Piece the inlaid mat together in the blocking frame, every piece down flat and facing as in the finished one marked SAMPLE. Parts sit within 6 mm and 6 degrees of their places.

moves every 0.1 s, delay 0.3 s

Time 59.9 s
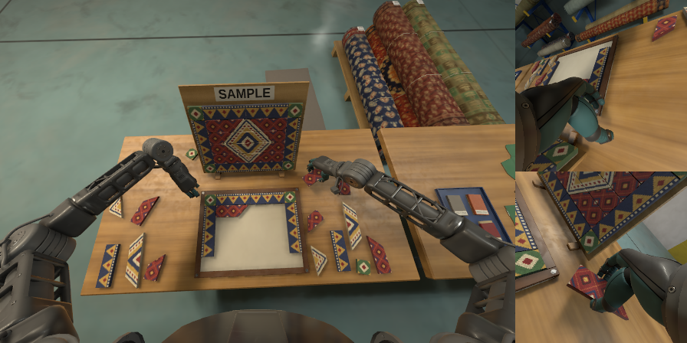C569 R560678308505600496434507575045t515516625i524576625m506576625r490542556e632601229 L419678300489599509429486569056t515489625i524418626m507418625r490460566e374605240 E500569

R479500476498472498500 L457500501499484498500
R476500479498471498500 L457500499499483498500
R474500481499469498500 L456500497499483499500
R472501483499467498500 L456500495499483499500
R471500485499465498500e483511524 L457500492500483498500
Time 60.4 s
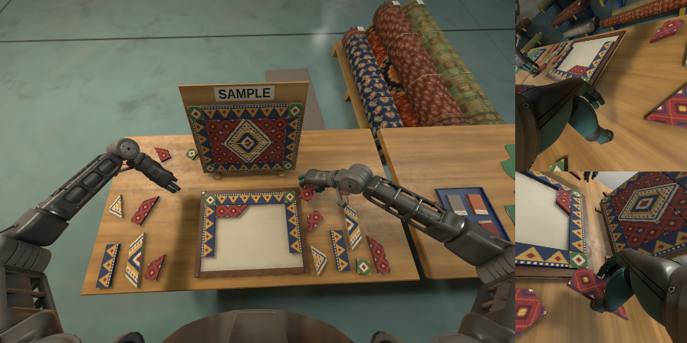C568 R550678295510599497406510533045t515516625i524576625m506576625r490542556e631600231 L396678302491600504411490544056t515489625i524418626m507418625r490460566e368600233 E500569

R470500487499464498500e480511527 L458500490500483498500
R470500488500462498500 L458500487500483498500
R470501487501461498500 L459500485500483498500
R470500487501459498500 L459500483500483498500
R471500487501457498500 L461500482500483498500
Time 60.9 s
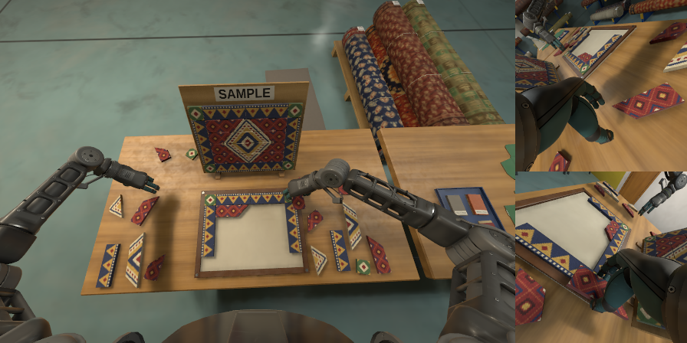C568 R536678288513599504404513475045t515516625i524576625m506576625r490542556e622606243 L376678297493600501402493517056t515489625i524418626m507418625r490460566e363594224 E500569

R471500486501455498500 L461500481500483498500
R472501484501454498500 L461501479500483499500
R474501482502454499500e464502527 L463502477500484499500
R479503483502458499500 L469505479501486498500
R485504486502466499500 L476508483501489498500
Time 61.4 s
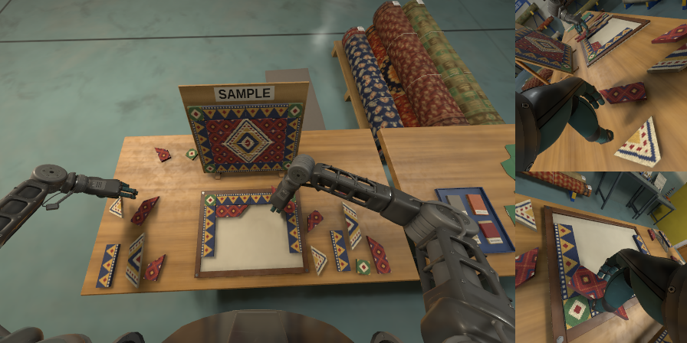C568 R521678281508599515451517414045t515516625i524576625m506576625r490542556e605612257 L355678287497600499401497486056t515489625i524418626m507418625r490460566e359586216 E500569

R491505490501476500500 L484511488500492499500
R495506494500485500500 L491511493500495500500
R498505497 L497508497
hold
R500500500500500500500
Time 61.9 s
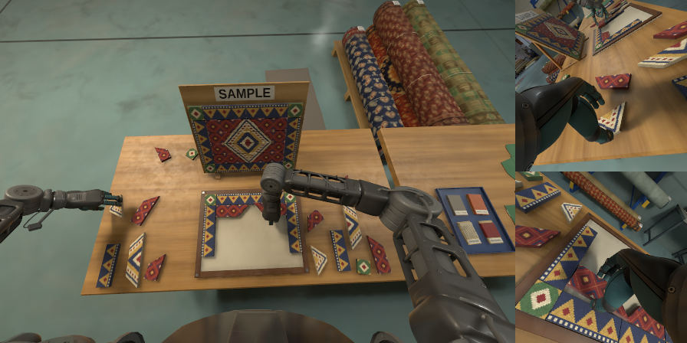C569 R513681274498598520505520402045t515516625i524576625m506576625r490542556e593612265 L344682279499600500405499467056t515489625i524418626m507418625r490460566e358585213 E500569

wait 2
R500503500 L500507500
R501506500 L500513500
R501509499 L500514500e503510506
R501510500 L500510500
R500508501 L499506500
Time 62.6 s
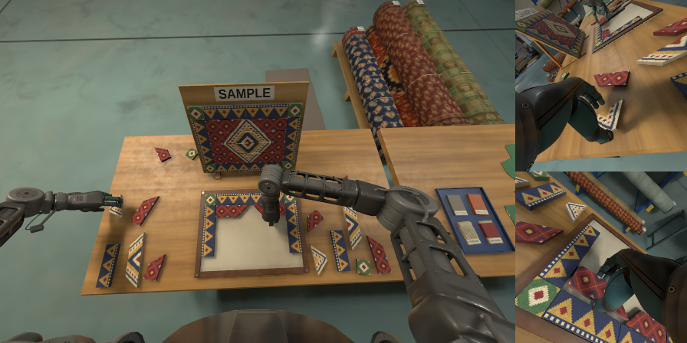C568 R513682274498598520505520402045t515516625i524576625m506576625r490542556e592613264 L343685279499600500405499468056t515489625i524418626m507418625r490460566e359587213 E500569

R500505501 L500504500
R501503502
R501502503
hold
hold
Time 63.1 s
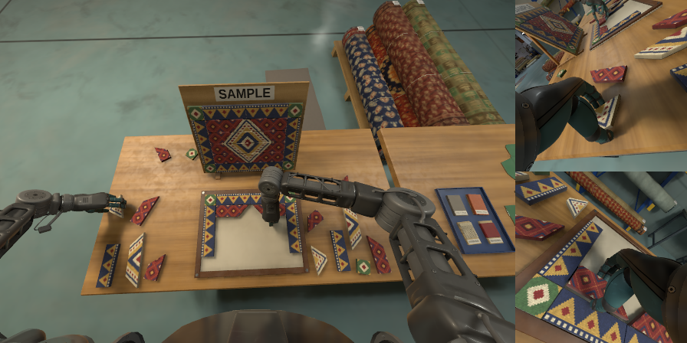C569 R513686275498598520505520402045t515516624i524576625m506576625r490542556e592614264 L343689279499600500405499468056t515489625i524418626m507418625r490460566e359590215 E500569

hold
Rt501512498i499494499m500495499 L500501500t500495500i500505500m500505500
Rt500504500i500498500m500498500
Rt500499500i500501500m500501500 Lt500495500i500505500m500505500
R500499500t500497500i500503500m500503500 Lt500496500i500505500m500505500
R500494500t500495500i500505500m500505500 Li500502499m500502499
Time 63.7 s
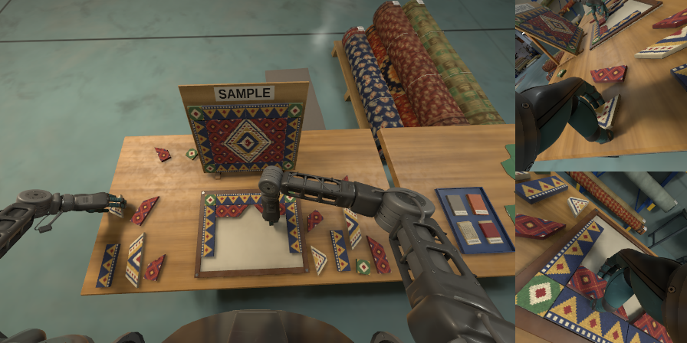C568 R514686275498598520505520402045t515516624i524576625m506576625r490542556e592614264 L343689279499600500405499468051t515487625i524421626m507421626r490460566e360590215 E500569

R501488500i500505500m500505500r500499504 Lt500491499i500503500m499503499r500500498
R504484501500502500500t500498500i500503500m500503500r500499505 Lt501485497i499505499m499505498r500500497
R508484503499505500500r500499506 L500499500i499506499m500506498r500500497
R514488505499508500500r500499505 L501489500t501485497i499509498m500509498r500500497
R520492507498512500500r500499505 L502479500r500500497
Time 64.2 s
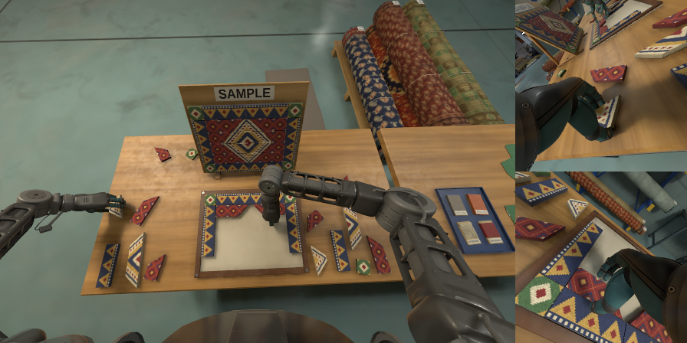C568 R514683275498598520505520402056t514511625i524582626m507582625r490542558e593612264 L343689279499600500405499468046t515484625i524423625m506423625r490460565e360590215 E500569

R526496509498515500500t501501500 L507477500500502500500i500508499r500500497
R529499510498516500500 L516481499500506500500m500507499r500499497
R531500510498517500500 L532486499500511501500
R530500509498517500500 L545490499499516502500i499508499r500499497
R530500510498517501500 L556495498499520502500
